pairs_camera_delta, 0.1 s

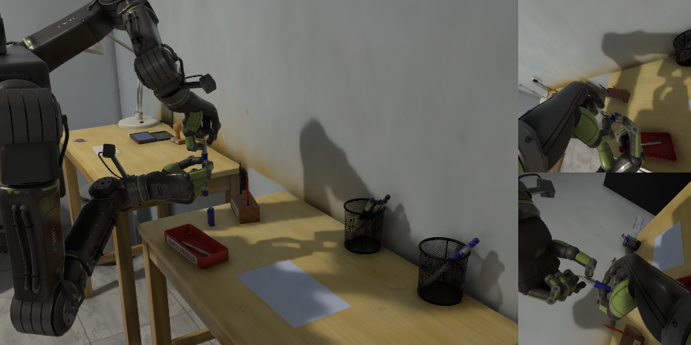R -109 -24 1182, 72 -45 53, 67 26 -69, 2, tips 19 33 107, 19 55 108, 6 45 63, -10 43 56, -22 42 51. L -116 -51 1173, 5 92 40, -49 37 -79, 11, tips 17 -28 106, 17 -65 108, 6 -43 74, -10 -40 66, -22 -39 60. Base. Camera 564, -2 -94 -33

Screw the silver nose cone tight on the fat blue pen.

R: position x=+0 y=+0 z=+0 grip=-2 thumb thumb_x=+0 thumb_y=+9 thumb_z=-4 index index_x=+1 index_y=-10 index_z=-7 middle middle_x=+0 middle_y=+0 middle_z=+0 ring ring_x=+0 ring_y=+0 ring_z=+0 little little_x=+0 little_y=+0 little_z=+0 | L: position x=-2 y=+9 z=+4 rotation rx=-0.6 ry=+0.2 rz=+1.1 grip=-6 thumb thumb_x=+0 thumb_y=-4 thumb_z=+0 index index_x=+1 index_y=+4 index_z=+0 middle middle_x=+0 middle_y=+0 middle_z=-1 ring ring_x=+0 ring_y=+0 ring_z=-1 little little_x=+0 little_y=+0 little_z=+0 | base forward=+0 left=+0 turn_left=+0.0
